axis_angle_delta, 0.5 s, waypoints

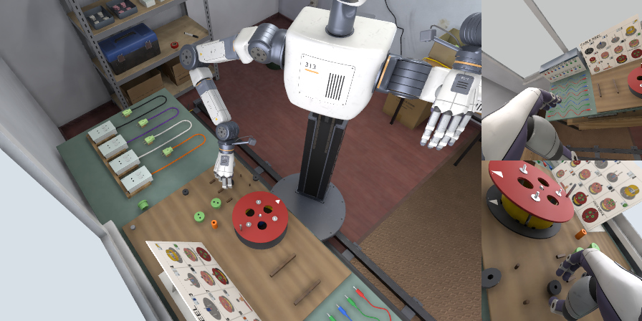R 326 -273 42, 0 -1 -100, 96 28 0, 36, tips 15 21 124, 23 73 125, 6 72 125, -10 40 66, -21 39 60. L 250 300 569, 0 0 -100, -100 0 0, 96, tips 15 12 123, 21 -106 124, 4 -106 125, -13 -107 122, -28 -104 102. Base. Camera 908 164 1177, -49 -32 -81, -46 89 -7

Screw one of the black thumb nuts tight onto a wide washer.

right position: 0.0 0.1 -1.3; gripper: 2.2; thumb: 0.0 0.6 0.0; index: 0.0 -0.8 0.0; middle: 0.0 -1.0 0.0; ring: 0.0 0.0 0.0; little: 0.0 0.0 0.0
left position: 0.0 0.0 0.0
base: 0.0 0.0 0.0
